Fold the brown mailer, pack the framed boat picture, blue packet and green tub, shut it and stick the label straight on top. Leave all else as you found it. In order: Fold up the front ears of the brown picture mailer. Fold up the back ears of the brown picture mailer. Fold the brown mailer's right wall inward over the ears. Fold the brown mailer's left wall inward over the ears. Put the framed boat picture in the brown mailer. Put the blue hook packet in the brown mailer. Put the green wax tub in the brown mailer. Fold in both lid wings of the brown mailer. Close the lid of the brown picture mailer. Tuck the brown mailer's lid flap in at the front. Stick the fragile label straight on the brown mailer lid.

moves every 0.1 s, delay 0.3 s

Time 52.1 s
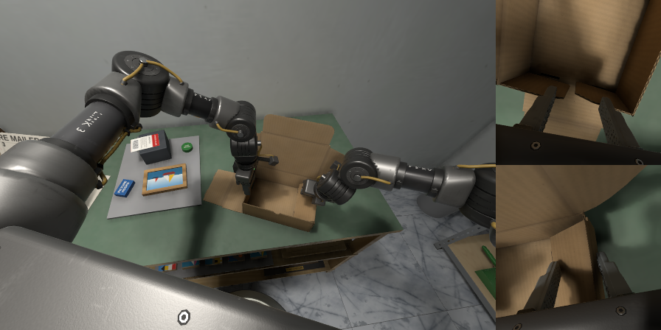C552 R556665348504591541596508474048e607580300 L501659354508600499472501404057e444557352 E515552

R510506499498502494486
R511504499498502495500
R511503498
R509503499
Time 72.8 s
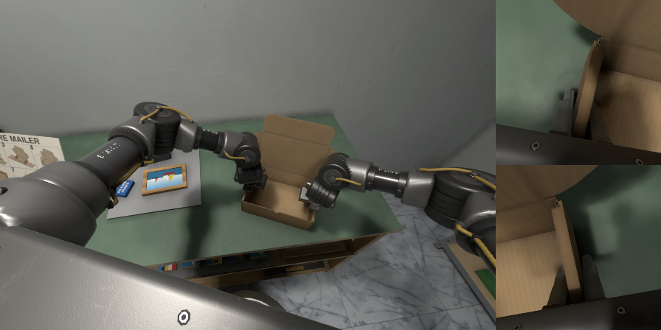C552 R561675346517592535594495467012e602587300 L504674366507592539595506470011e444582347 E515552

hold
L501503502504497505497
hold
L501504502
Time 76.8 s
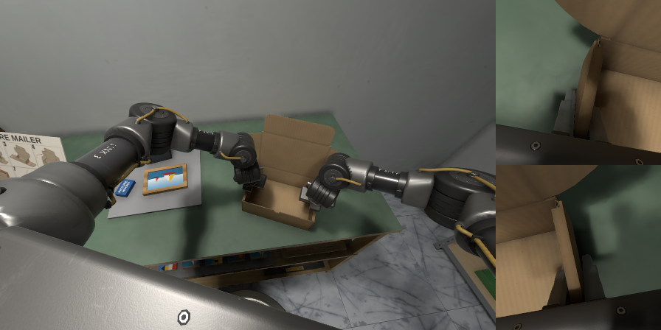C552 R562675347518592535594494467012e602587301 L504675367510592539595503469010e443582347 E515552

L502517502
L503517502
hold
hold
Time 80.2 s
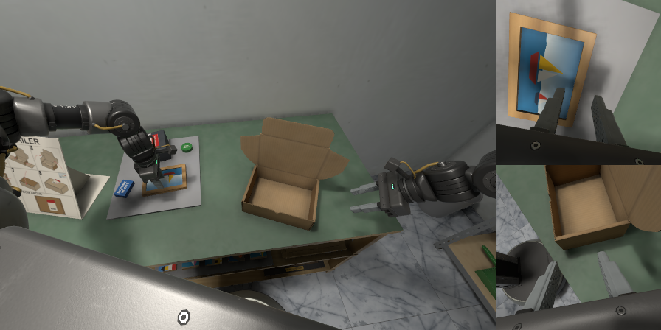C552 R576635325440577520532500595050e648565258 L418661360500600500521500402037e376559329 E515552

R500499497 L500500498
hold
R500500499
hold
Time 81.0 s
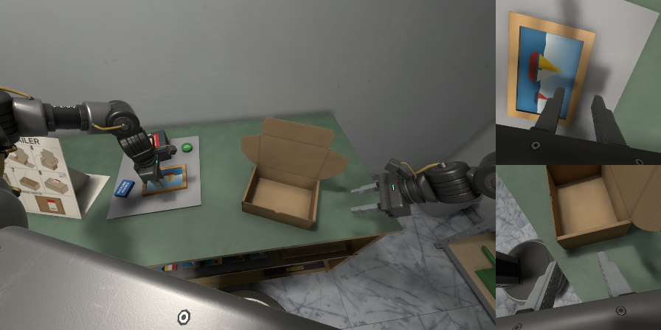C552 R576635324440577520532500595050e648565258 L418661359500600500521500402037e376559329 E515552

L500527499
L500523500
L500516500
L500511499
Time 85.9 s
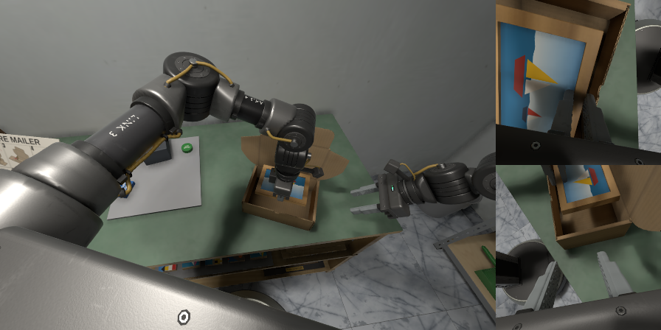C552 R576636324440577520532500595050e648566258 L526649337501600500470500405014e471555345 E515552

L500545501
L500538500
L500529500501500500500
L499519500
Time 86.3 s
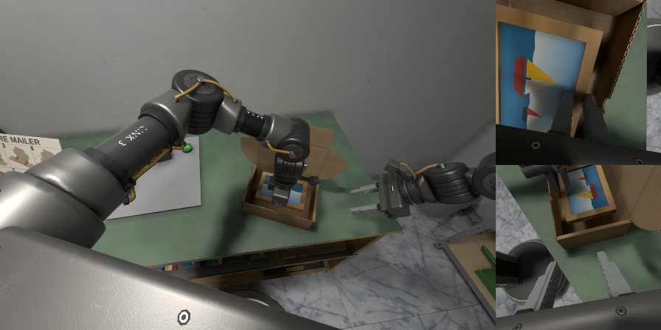C552 R576636324440577520532500595050e648566258 L526662337501600500470500405014e472563344 E515552

L500513500
L500508500
L500505500
hold
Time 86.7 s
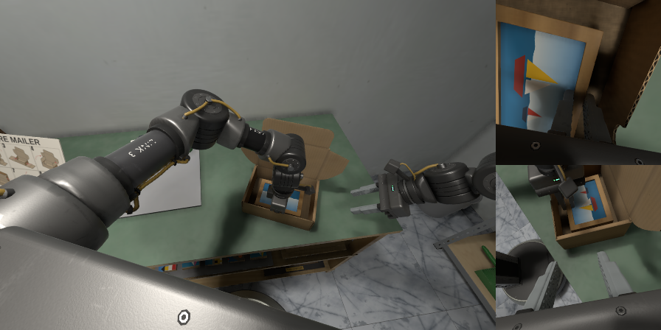C552 R576636324440577520532500595050e648566258 L526673337500600500470500405014e473572341 E515552

L500500500
hold
hold
L500500500500500500515
hold
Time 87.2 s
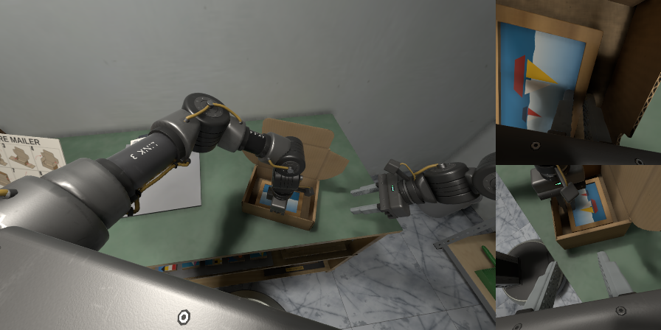C552 R576636324440577520532500595050e648566258 L526675337501600500470500405014e474574341 E515552

hold
hold
hold
hold
L499474500e498479507
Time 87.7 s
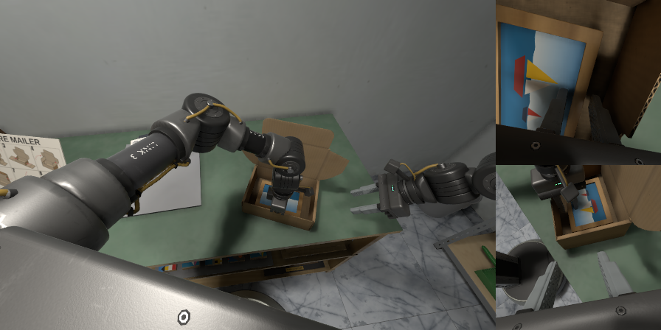C552 R576636324440577520532500595050e648566258 L526675337501600500470500405029e474574341 E515552

L498448500
L489433502500500500503
L475441502500500501508
L455461507500499502500
L440480510500498503513
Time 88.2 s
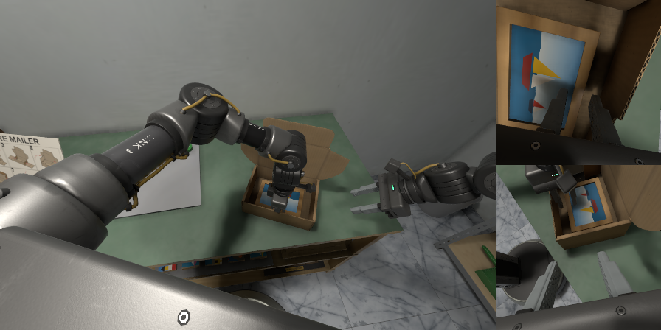C552 R576635324440577520532500595050e648565258 L526666337501600501470501405029e473566343 E515552

L431494511e442490513
L429498511500498503506e440493509
L429499511500498503500e439492505
L430499510500498503506e438495501
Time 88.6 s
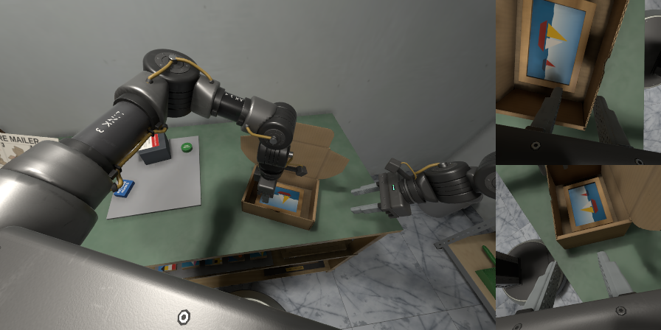C552 R576635324440577520532500595050e648565258 L508649340498600501471501404042e452554350 E515552

L430500510500498502500e437494497
L430501510500498502505
L429500511500498503500
L431499511501498503506
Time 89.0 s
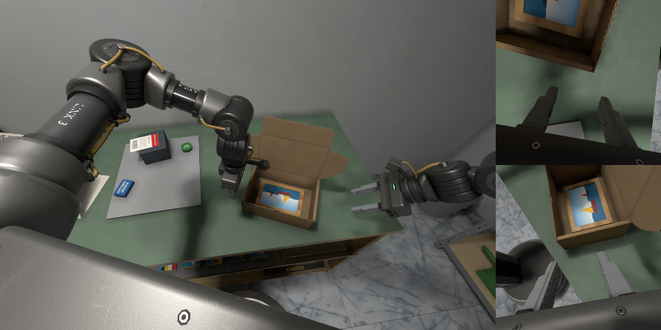C552 R576635324440577520532500595050e648565258 L482648345495600502474500404054e428552351 E515552

L431499511501498503500
L431500511501498502505e443494477
L431500511500498502500
L430500511500498503506
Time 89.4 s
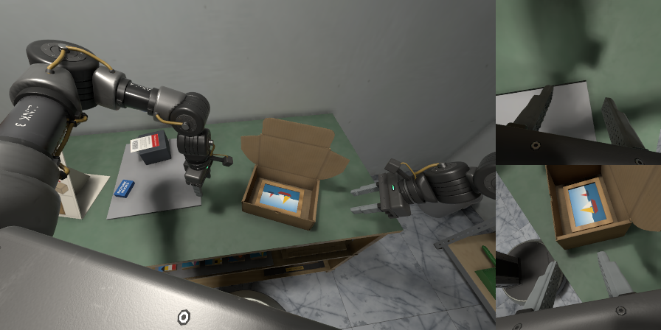C552 R576635324440577520532500595050e648566258 L455649349492600502476500403065e404550346 E515552

L430500510501498503500
L431500511501498503506
L431499511501498502500
L432499511501498502505e465497468
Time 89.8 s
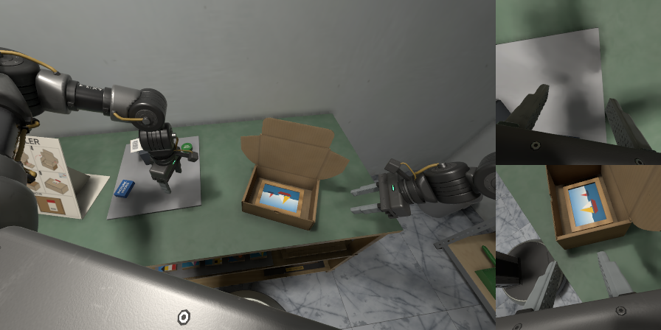C552 R576635324440577520532500595050e648566258 L428649354489599502479499402076e383549335 E515552

L431500511501498503500
L432502511501498503505
L437512510
L446524508501498502500
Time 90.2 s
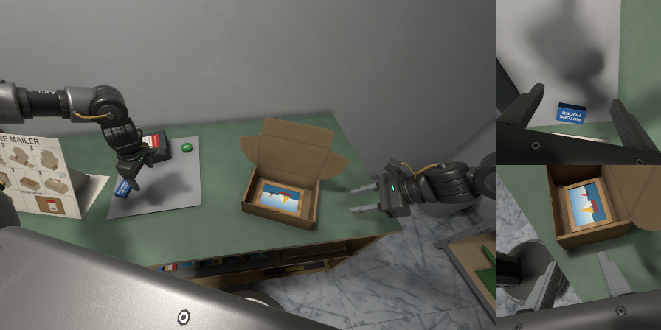C552 R576635324440577520532500595050e648566258 L401648358487599503481500402087e369548323 E515552

L467533505
L487533502
L500522501
hold
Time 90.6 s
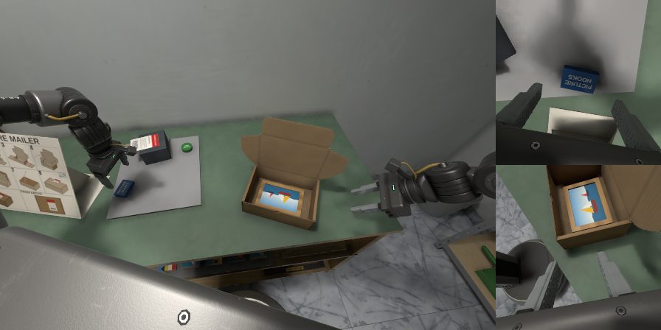C552 R576635324440577520532500595050e648565258 L378654362484599503484500401092e363552317 E515552

L501501500
hold
hold
L501512498
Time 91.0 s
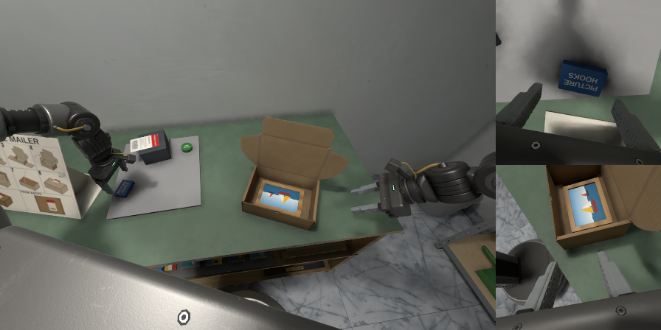C552 R576635324440577520532500595050e648565258 L376662362483599503484500401092e364555318 E515552

L503524496
L502528495
L501523498
L500516499
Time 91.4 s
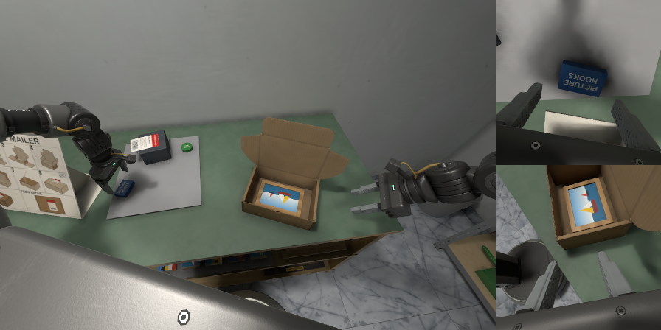C552 R576635324440577520532500595050e648565258 L377664362483599503484501401092e365557320 E515552

L501511500
hold
L500502500
L500500500
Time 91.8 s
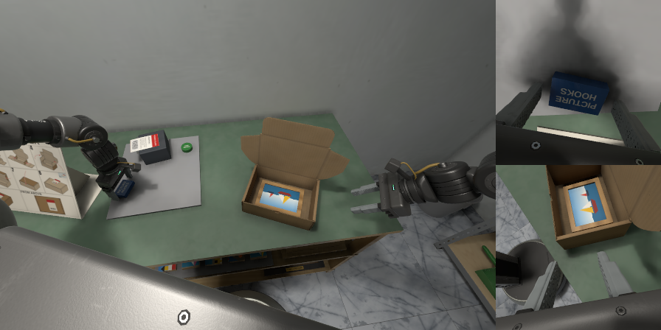C552 R576635324440577520532500595050e648565258 L377673361483599503484500401092e367561321 E515552

hold
hold
hold
L500500500500500500470
hold
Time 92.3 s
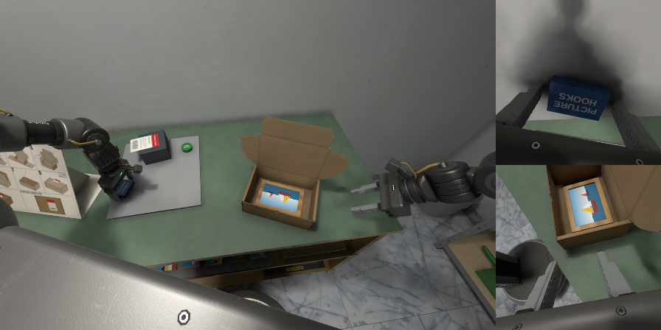C552 R576635324440577520532500595050e648565258 L377674361483599503484501401092e368561321 E515552

hold
hold
hold
hold
hold
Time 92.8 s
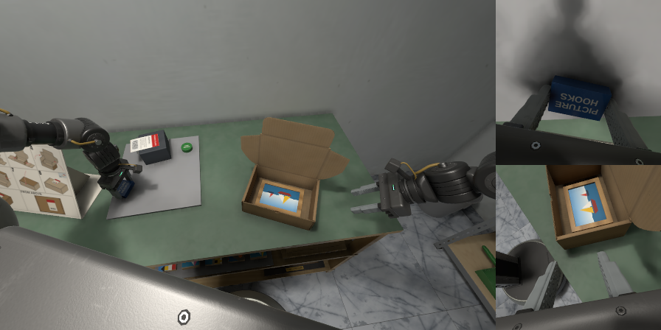C552 R576635324440577520532500595050e648565258 L377674361483599503484501401069e368561321 E515552

L500500500500500500490
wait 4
L500495500
L500487500
L501466500
L505448499500501500500
L522446500
L541459501499502500500
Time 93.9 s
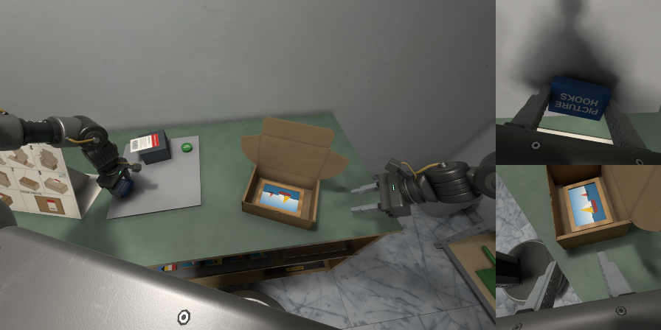C552 R576635324440577520532500595050e648565258 L377669361483599503484501401069e366558319 E515552

R501500500 L558478503499502501500
L566492505499503501500e534496536
L571499504499503500500e540497539
L569500503499503500500
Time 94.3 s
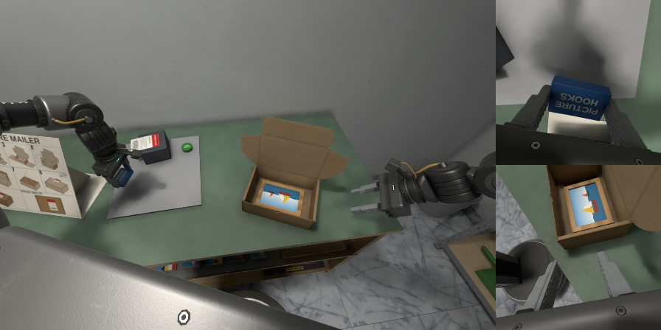C552 R576635324440577520532500595050e648565258 L390652361483599504482501402069e367552321 E515552

L569499502500503500500
L569499502500503500500
L569500503500503499500
L569500504e556501528
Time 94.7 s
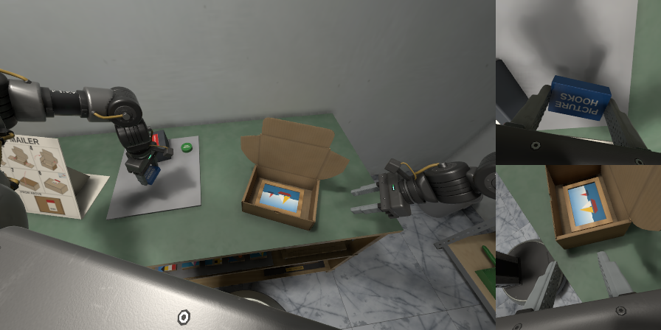C552 R576635324440577520532500595050e648565258 L417652362483598504478500403069e383552335 E515552

L569500503500503499500e563494527
L569499503500503500500e568492524
L569499503500503500500e567496518
L569499503500502500500
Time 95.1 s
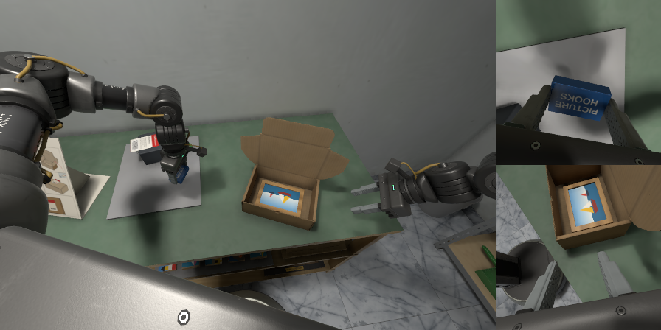C552 R576635324440577520532500595050e648565258 L440652363484599504475500403069e399553344 E515552

L569500500500503500500
L568500497e565501503
L567501491e567497499
L567500486e566498495
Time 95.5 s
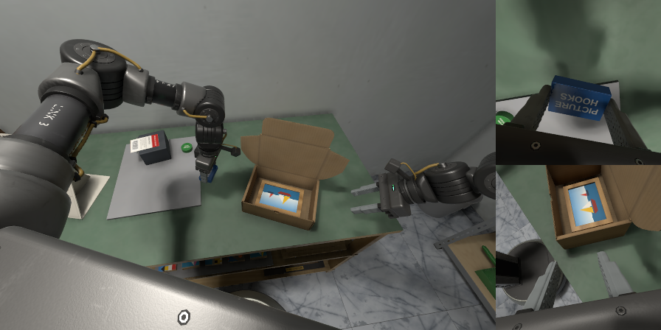C552 R576635324440577520532500595050e648566258 L470652364483599505471500404069e431552352 E515552

L567500482e564501490
L566500481e565499486
L566501481500501499500e565499482
L565501481e563502478
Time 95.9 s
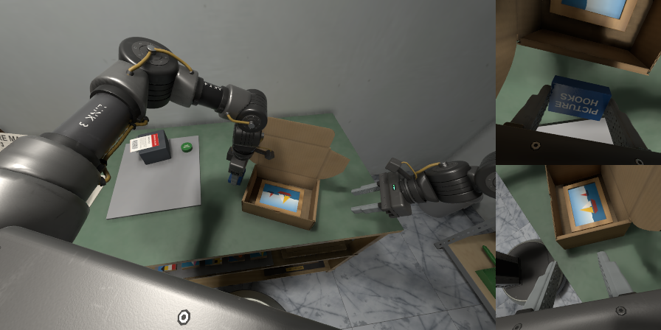C552 R576635324440577520532500595050e648565258 L496652359483598505470500405069e456552350 E515552

L566500480
L563501481
L554501483
L540501488
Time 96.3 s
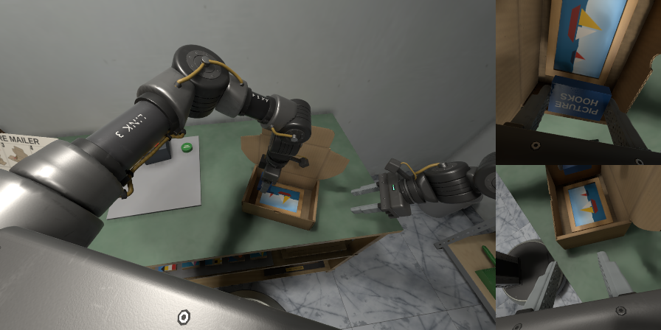C552 R576635324440577520532500595050e648565258 L521652351484599505470500405069e480553341 E515552

L521500494
L507500498
hold
L499500500
